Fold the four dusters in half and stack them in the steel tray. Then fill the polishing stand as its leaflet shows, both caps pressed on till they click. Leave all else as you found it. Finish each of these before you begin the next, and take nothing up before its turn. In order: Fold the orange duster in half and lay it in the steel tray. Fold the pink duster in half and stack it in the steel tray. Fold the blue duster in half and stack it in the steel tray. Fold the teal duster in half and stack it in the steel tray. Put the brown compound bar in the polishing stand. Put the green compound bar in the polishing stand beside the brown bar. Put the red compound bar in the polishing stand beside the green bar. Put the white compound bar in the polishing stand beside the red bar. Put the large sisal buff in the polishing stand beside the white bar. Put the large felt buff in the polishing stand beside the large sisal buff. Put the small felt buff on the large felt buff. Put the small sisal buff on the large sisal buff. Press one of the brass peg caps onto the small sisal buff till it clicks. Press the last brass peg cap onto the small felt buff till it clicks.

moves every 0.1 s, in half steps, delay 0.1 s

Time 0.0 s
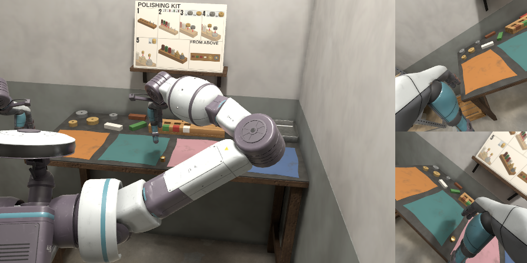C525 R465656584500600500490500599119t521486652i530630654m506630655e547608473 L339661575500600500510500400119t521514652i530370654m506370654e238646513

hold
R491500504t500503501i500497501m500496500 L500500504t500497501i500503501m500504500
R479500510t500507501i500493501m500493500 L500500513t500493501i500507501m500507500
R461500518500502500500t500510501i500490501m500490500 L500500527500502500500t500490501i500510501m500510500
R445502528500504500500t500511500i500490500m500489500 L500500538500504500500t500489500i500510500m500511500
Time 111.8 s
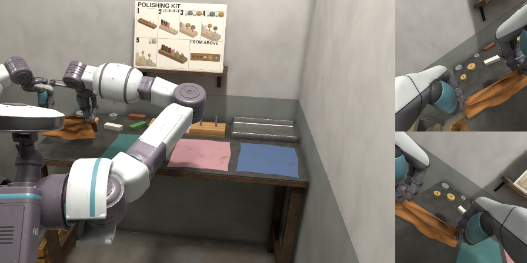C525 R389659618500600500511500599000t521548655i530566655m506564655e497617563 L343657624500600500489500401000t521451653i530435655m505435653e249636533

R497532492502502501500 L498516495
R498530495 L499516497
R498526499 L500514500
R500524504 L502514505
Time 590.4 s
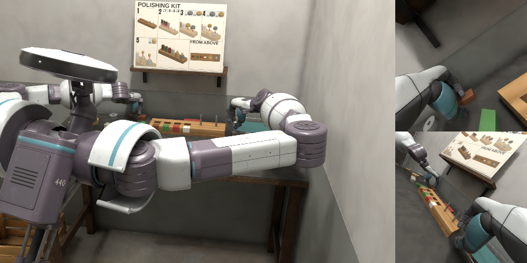C525 R547668638482593533456462581025t521535653i530580655m505581654e583617489 L428686696504596529486529405025t521465653i530419654m506419654e316633605

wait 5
L500502500
L500504500
L500506500
hold
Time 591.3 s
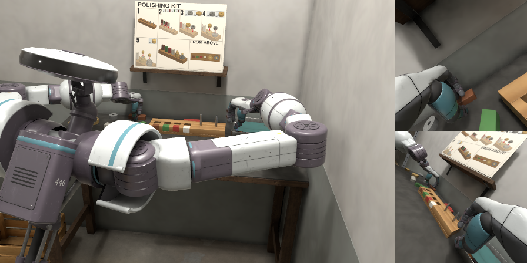C525 R547668638482593533456462581025t521535653i530580655m505581654e583617489 L428686696504596529486529405026t521465653i530419654m506419654e316634605

L498506495500500500500m500501500
L498506490
L497506487m500502500
L498506486
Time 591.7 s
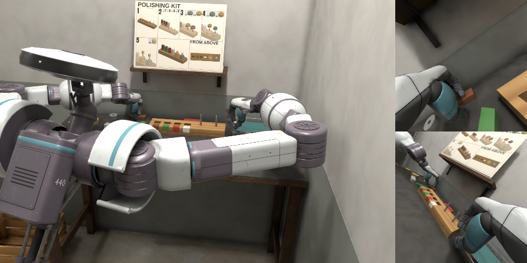C525 R547668638482593533456462581025t521535653i530580655m505581654e583617489 L427686695504595530486530406026t521465653i530419654m506417655e315634605

L498506486
L498506486m500504499
L498506486m500505499
L501506485
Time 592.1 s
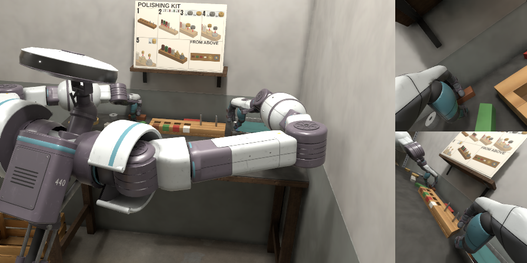C525 R547668638482593533456462581025t521535653i530580655m505581654e583617489 L427686692504595530486530406026t521465653i530419654m506417655e314634604

L500506487
L500504487m500499500
L498504486i500503500
L500504487m500498500
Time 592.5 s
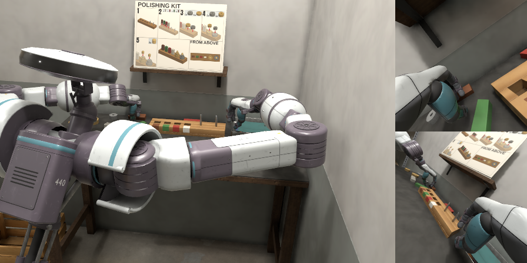C525 R547668638482593533456462581025t521535653i530580655m505581654e583617489 L427686689504595529486530406025t521465653i530419655m506421654e313634604

L499502493
hold
Li500499500
hold
Lt500501500i500497500m500498500
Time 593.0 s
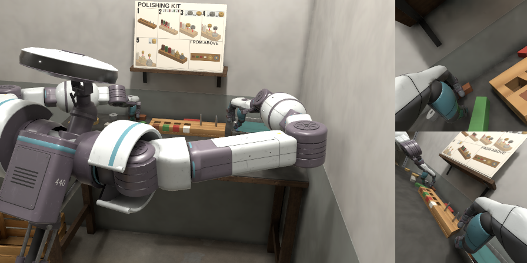C525 R547668638482593533456462581025t521535653i530580655m505581654e583617489 L426687687504596529486529405025t521465653i530420655m506420654e312635603

L500496500499504502500t500505500i500494500m500494500
L498490499499508502500t500508500i500491500m500491500
L499482497498512504500t500511500i500490500m500489500
L499476497498516504500t500511500i500489500m500489500
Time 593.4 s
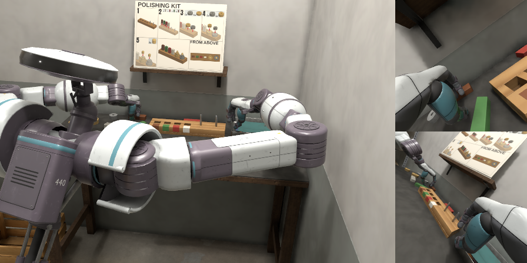C525 R547668638482593533456462581025t521535653i530580655m505581654e583617489 L426685687504596528482529406038t521471653i530413655m506413654e311634603

L499472497497520505500t500512500i500489500m500489500
L496474498495524506500t500512500i500489500m500489500
L497480501496526507500t500512500i500489500m500489500
L497488501499524506500t500511500i500489500m500489500
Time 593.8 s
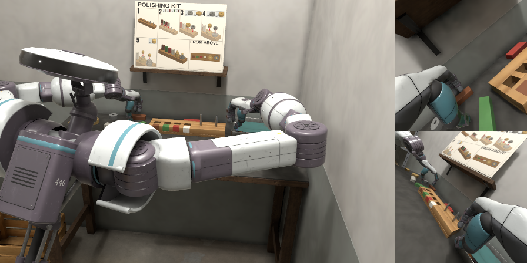C525 R547668638482593533456462581025t521535653i530580655m505581654e583617489 L426680687504597525466525409066t521485653i530399655m506399654e309631602

L499494502499524506500t500511500i500489500m500489500e491484495
L501494503498524508500t500511500i500489500m500489500
L501492503500524509500t500512500i500489500m500489500
L498496504501524507500t500511500i500490500m500490500
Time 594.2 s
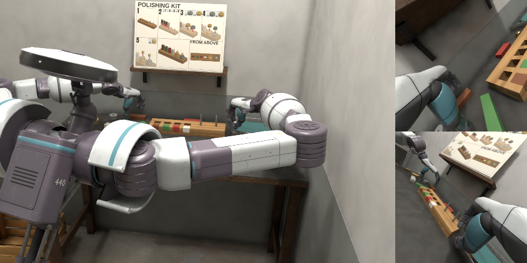C525 R547668638482593533456462581025t521535653i530580655m505581654e583617489 L426678687502597525448522417094t521499653i530385655m506385654e307627601

L499494506501526507500
L499494506499526506500
L501494507499524506500
L501496507500524509500
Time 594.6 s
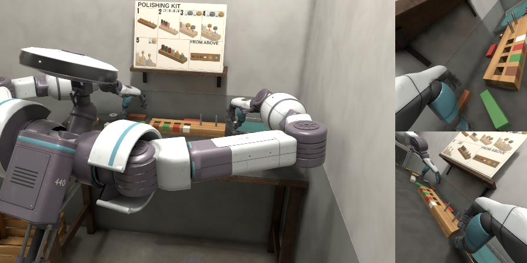C525 R547668638482593533456462581025t521535653i530580655m505581654e583617489 L426677688501597525433519429111t521508653i530376655m506377654e306626600

L501498507500524509500e504486502
L501498507501524507500
L500496509501524507500
L500498509500524509500
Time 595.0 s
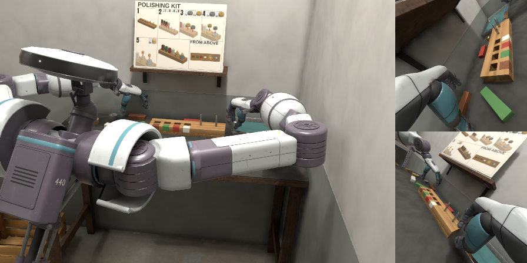C525 R547668638482593533456462581025t521535653i530580655m505581654e583617489 L426676690500597525420515443111t521508653i530377655m506377654e307623601

L502498510500524509500
L503500508501524507500
L501500507501524507500
L500502509501526507500
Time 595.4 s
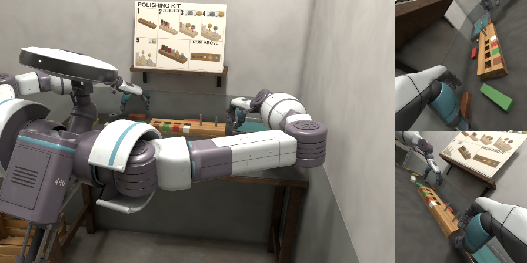C525 R547668638482593533456462581025t521535653i530580655m505581654e583617489 L426676692499597526410510458111t521508653i530377655m506377654e310623602

L500502509502526505500e515500510
L502502510503524504500e511500505
L501502512503524504500
L501504512502526505500
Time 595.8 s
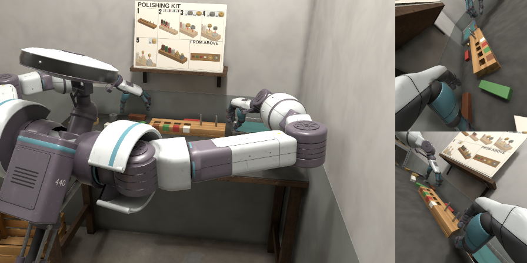C525 R547668638482593533456462581025t521535653i530580655m505581654e583617489 L426676694500596528403507476111t521508653i530377655m506377654e312624604

L499508511502526505500
L503506513503524504500
L502508514503524504500
L500508513502526505500
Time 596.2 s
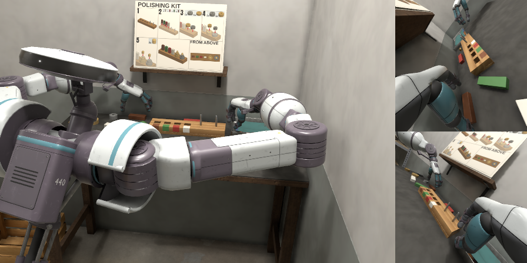C525 R547668638482593533456462581025t521535653i530580655m505581654e583617489 L427678697502596529400504495111t521508653i530377655m506377654e316626606

L501510512502526505500
L503512513503524504500
L503516513503516504500e520504508
L501520512e516500508
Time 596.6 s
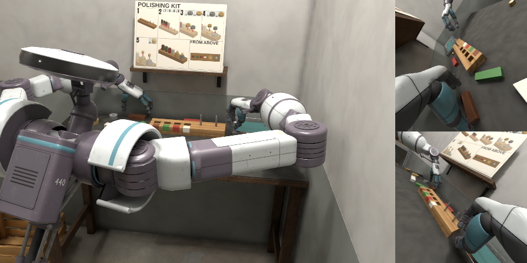C525 R547668638482593533456462581025t521535653i530580655m505581654e583617489 L427680699505595531401501514111t521508653i530377655m506377654e322629608

L498518508
L499516506500500500500
hold
hold
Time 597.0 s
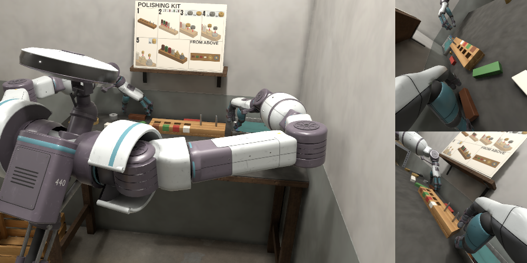C525 R547668638482593533456462581025t521535653i530580655m505581654e583617489 L427684701505595531401500516111t521508653i530377655m506377654e324630609

hold
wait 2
L501502498
hold
hold
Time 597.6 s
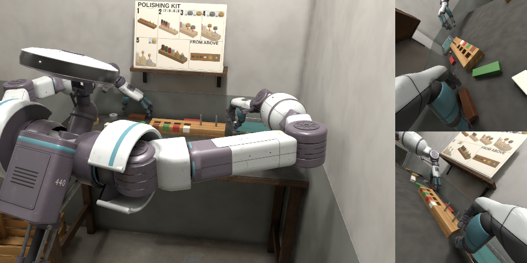C525 R547668638482593533456462581025t521535653i530580655m505581654e583617489 L427684701505595531401500515111t521508653i530377655m506377654e324630609

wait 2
L500504500
L501506498
L499510497
L499510497
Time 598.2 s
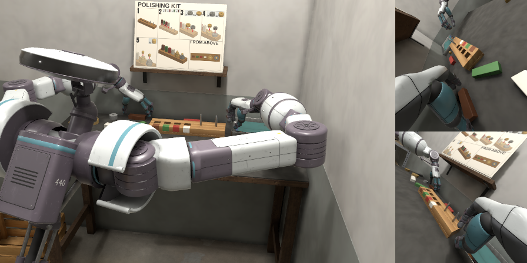C525 R547668638482593533456462581025t521535653i530580655m505581654e583617489 L427685701505595531401500515111t521508653i530377655m506377654e324631609

L499512497
L500510496
L499510497
L499506497
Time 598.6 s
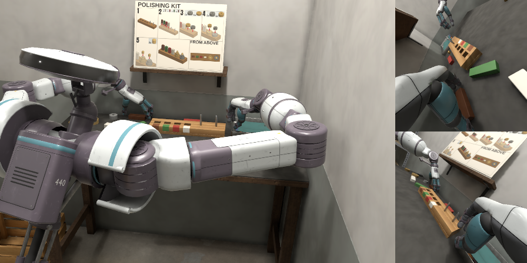C525 R547668638482593533456462581025t521535653i530580655m505581654e583617489 L427687700505595531401500515111t521508653i530377655m506377654e323632609

L500504500
hold
L500500500
hold
Lt500498500m500501500
Lt500495500i500503500m500505500
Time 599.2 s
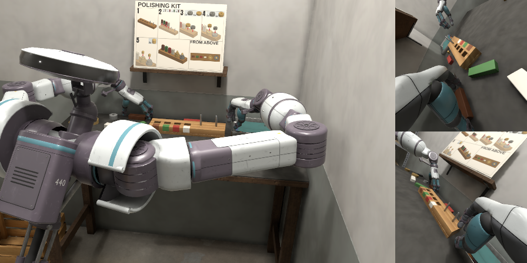C525 R547668638482593533456462581025t521535653i530580655m505581654e583617489 L427688700505595531401500515111t521508653i530377655m506377654e323633609

Lt500492500i500507500m500508500
Lt500490500i500510499m500511500
Lt500489500i500510499m500511500
Lt500490500i500510500m500505500
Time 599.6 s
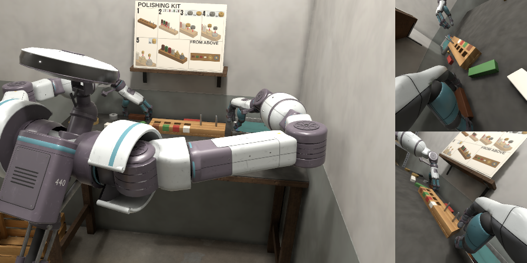C525 R547668638482593533456462581025t521535653i530580655m505581654e583617489 L427688700505595531401500515092t521498653i530386655m506386654e323633609

Lt500499500i500505500m500500501
Lt500496500i500503500m500501500
Lt500491501i500505501m500503500
Lt500486501i500507501m500505500
Li500508501m500504500
Li500509500
Lm500505499
Lt501488500
hold
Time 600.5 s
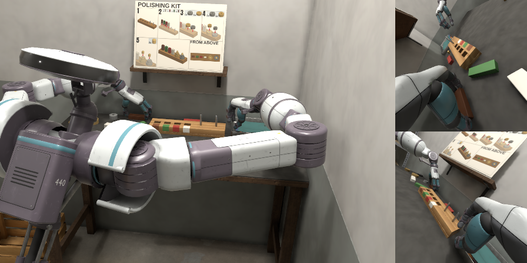C525 R547668638482593533456462581025t521535653i530580655m505581654e583617489 L427688700505595531401500515085t521495653i530390655m506389654e323633609

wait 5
L499498497
L498496495
L496494491
L495494488
L491496486
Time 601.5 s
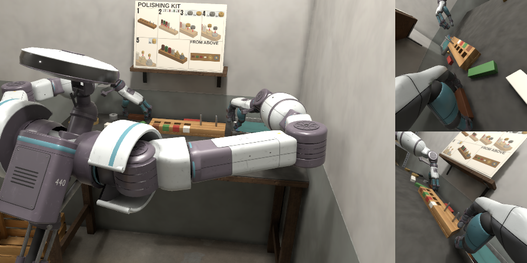C525 R547668638482593533456462581025t521535653i530580655m505581654e583617489 L426688699505595531401500515085t521495653i530390655m506390654e322632608

L490498484498500499500
L491498482
L489500481
L489500481e479496489
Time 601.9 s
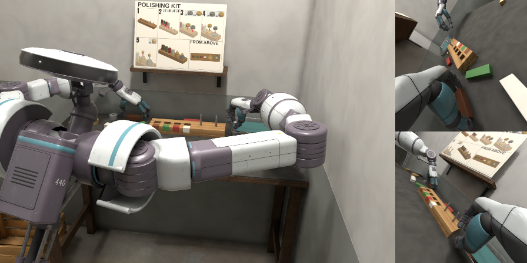C525 R547668638482593533456462581025t521535653i530580655m505581654e583617489 L424687695505595530401500515085t521495653i530390655m506390654e318632607

L491500482e480492490
L492500485
L493504487
L496506491
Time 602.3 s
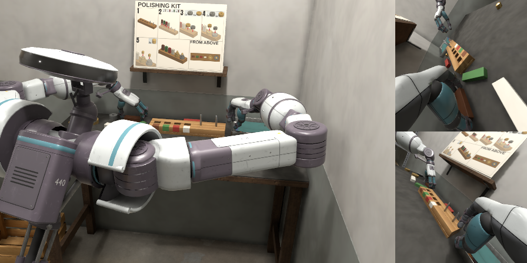C525 R547668638482593533456462581025t521535653i530580655m505581654e583617489 L422687692505595530401500515085t521495653i530390655m506390654e314631605

L498504495
L499502497
hold
hold
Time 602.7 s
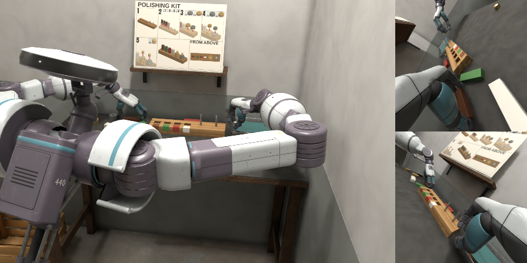C525 R547668638482593533456462581025t521535653i530580655m505581654e583617489 L422688690505595530401500515085t521495653i530390655m506390654e313632604

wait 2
Lt500493500i499504500m500502500
Lt500501500i500501500m500501500
Li500499500m500499500
hold
Lt500501500i500499500m500498500
Li500499500
Lt500505500i500494500m500494500
Lt500506500i500493500m500494500
Lt500504500i500495500
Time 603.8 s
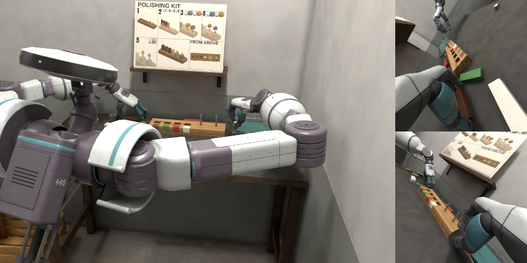C525 R547668638482593533456462581025t521535653i530580655m505581654e583617489 L422688690505595530401500515092t521499653i530387655m505387654e313632604

hold
hold
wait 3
L500494500
L500486500
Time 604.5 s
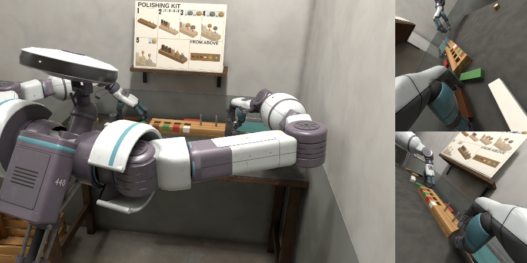C525 R547668638482593533456462581025t521535653i530580655m505581654e583617489 L422688690505595530401500515100t521503653i530382655m505382654e313632604

L500480500500498500500
L498482499
L498482499497498501500
L500484500497498501500
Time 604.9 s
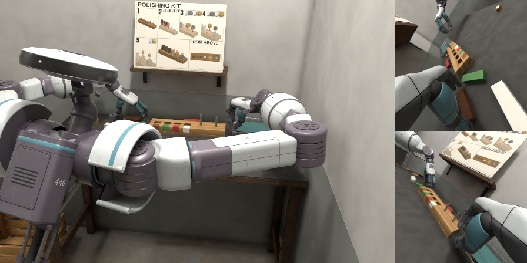C525 R547668638482593533456462581025t521535653i530580655m505581654e583617489 L422685690505595530401500515100t521503653i530382655m505382654e313631604

L501490503500498500500
hold
L500500500
hold
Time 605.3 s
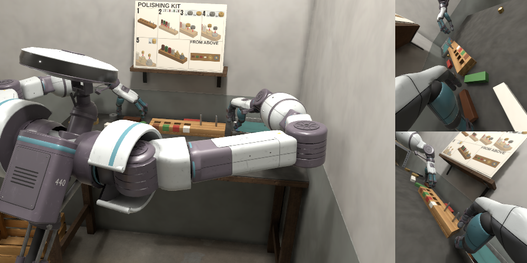C525 R547668638482593533456462581025t521535653i530580655m505581654e583617489 L422682690504595529401500513100t521503653i530382655m505382654e313630604

Lt500498500i500502500m500502500
L500498500498496499500t500494500i500505500m500506500
L498496499496492498500t500491500i500508500m500509500
L498496499495486497500t500490500i500510500m500511500
L498494499495482497500t500489500i500511500m500511500
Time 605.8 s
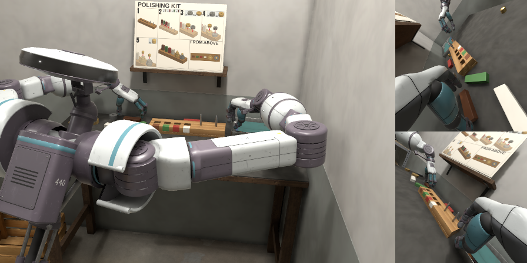C525 R547668638482593533456462581025t521535653i530580655m505581654e583617489 L422682690504596528401501510090t521497653i530387655m505387654e313630604

L497494501492478498500t500489500i500511500m500511500e493488496
L496492500490474497500t500489500i500511500m500511500
L497492501491474495500t500490500i500511500m500506500
L497494501491474495500t500492500i500505500m500505500
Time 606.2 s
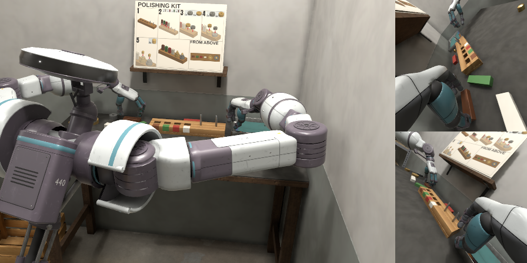C525 R547668638482593533456462581025t521535653i530580655m505581654e583617489 L421681690501597523400503494063t521485653i530400655m505401654e311628603

L498496499491474495500t500498500i500504500m500504500e491486495
L496496500491474495500t500498500
L496494500491474495500i500503500m501500500
L495496502490474497500t500494499i500505499m500501500
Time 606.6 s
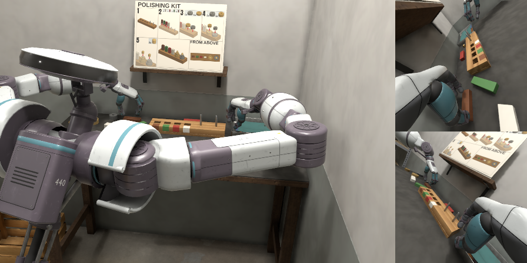C525 R547668638482593533456462581025t521535653i530580655m505581654e583617489 L420680690501599516404505474051t521478653i530407655m506407654e309625602

L496496503490474497500t500499500i499500500
L496496503491474495500i500499500m500501500
L497498501491474495500
L497500501491474495500
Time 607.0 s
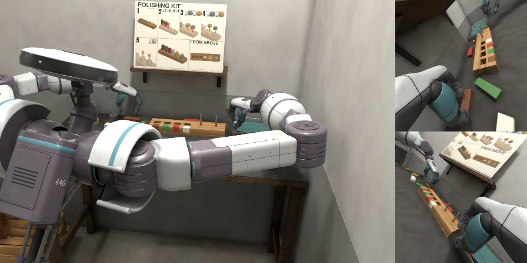C525 R547668638482593533456462581025t521535653i530580655m505581654e583617489 L419679690501600509411505455047t521476653i529409654m506408654e308624602

L497500501491474495500e498488499
L495500502491474495500
L495498502494474495500
L495502502494474495500
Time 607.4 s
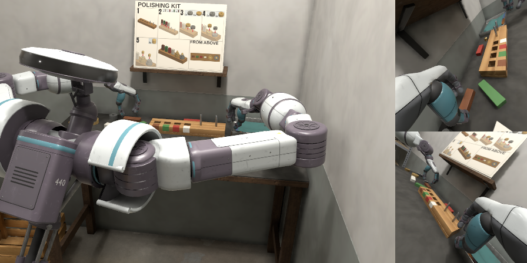C525 R547668638482593533456462581025t521535653i530580655m505581654e583617489 L419679690503600502421504438048t521476653i530408655m506408654e308622601

L495502502495472493500
L495502502495472493500
L495504502495474493500
L496504503495474493500
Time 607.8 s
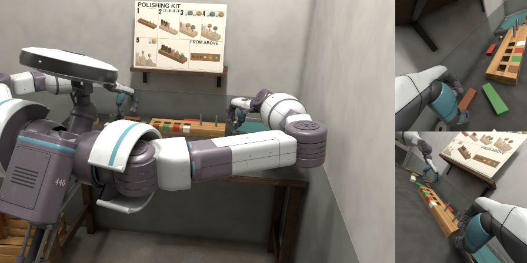C525 R547668638482593533456462581025t521535653i530580655m505581654e583617489 L418679690508600499436504423048t521476653i530408655m506408654e306622600

L496504503495474493500e496494498
L496504503495474493500
L495504504495474493500
L495506504495474493500
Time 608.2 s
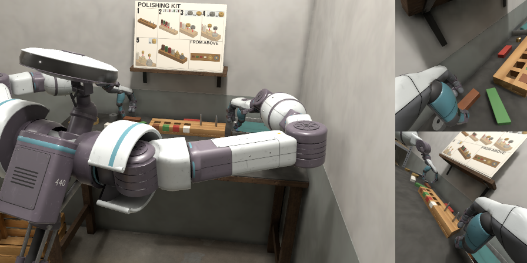C525 R547668638482593533456462581025t521535653i530580655m505581654e583617489 L417680690514599497453504412048t521476653i530408655m506408654e305622600

L496508503494472495500
L495510502494474495500
L496508503496476494500
L496506503498480495500
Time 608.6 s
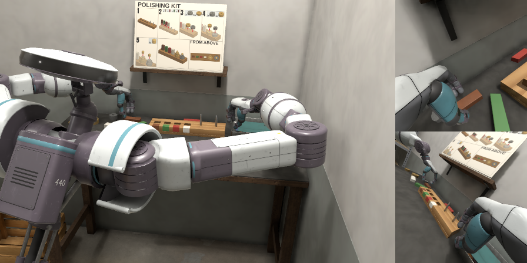C525 R547668638482593533456462581025t521535653i530580655m505581654e583617489 L416681691520598495471501404048t521476653i530408655m506408654e304623599

L496504503497484496500
L497504501496490498500
L500502500498494499500
hold
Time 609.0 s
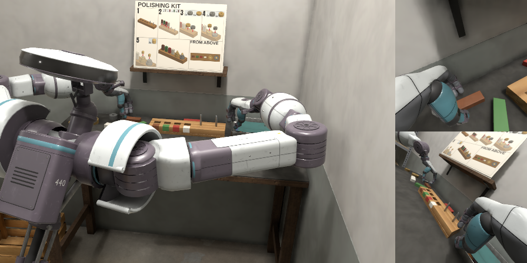C525 R547668638482593533456462581025t521535653i530580655m505581654e583617489 L416682692524597496483500401048t521476653i530408655m506408654e304623599

hold
hold
L500502500
L500504500e502494501
L501508503
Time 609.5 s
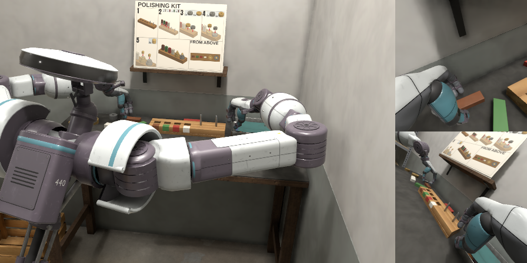C525 R547668638482593533456462581025t521535653i530580655m505581654e583617489 L416683692524597496485500401048t521476653i530408655m506408654e304624599

L501508503
L501512503500502500500
L501510503
L499510502
